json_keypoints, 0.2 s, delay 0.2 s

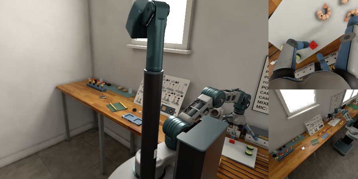R -125 -648 920, 0 1 -100, 21 -98 -1, 42, tips 0 -30 157, 124 0 138, 0 30 158, -124 0 138. Base. Camera -336 514 1558, 66 -67 -33, -71 -71 2
{"arm": {"points": [-124.8, -648.8, 1039.5, -131.4, -617.4, 919.8, -118.2, -677.7, 919.2], "thumb": [0.0, -30.5, 157.4], "index": [123.9, 0.0, 138.3], "middle": [0.0, 30.3, 157.6], "ring": [-123.8, 0.0, 138.3]}, "base": [0.0, 0.0, 0.000]}

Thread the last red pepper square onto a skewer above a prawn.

{"arm": {"points": [-126.4, -650.4, 1036.4, -133.3, -619.6, 916.5, -120.3, -680.2, 916.2], "index": [123.6, 0.0, 138.4], "middle": [0.0, 30.6, 157.7], "ring": [-123.8, 0.0, 138.2]}, "base": [-0.1, 0.0, 0.000]}
